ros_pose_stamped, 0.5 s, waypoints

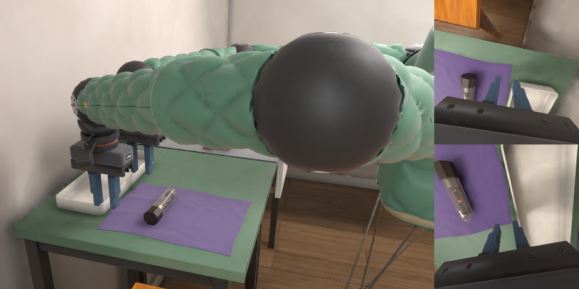R 717 301 853, 0 0 -100, 100 4 0, 26. L 713 457 853, 0 0 -100, 100 3 0, 26. Base. Camera 288 1052 1283, 28 -87 -40, -95 -32 2
right_pose: {position: {x: 0.7172, y: 0.3012, z: 0.8534}, orientation: {x: 0.694, y: 0.720, z: -0.002, w: 0.000}}
right_gripper: {position: 0.0264}
left_pose: {position: {x: 0.7127, y: 0.4568, z: 0.8533}, orientation: {x: 0.695, y: 0.719, z: 0.001, w: 0.002}}
left_gripper: {position: 0.0262}
base: {forward: 0.0000, left: 0.0000, turn_left: 0.000}

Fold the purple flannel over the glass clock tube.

right_pose: {position: {x: 0.7124, y: 0.2996, z: 0.8118}, orientation: {x: 0.694, y: 0.720, z: -0.003, w: 0.001}}
left_pose: {position: {x: 0.7141, y: 0.4559, z: 0.8116}, orientation: {x: 0.695, y: 0.719, z: 0.001, w: 0.001}}
base: {forward: -0.0001, left: 0.0000, turn_left: 0.000}
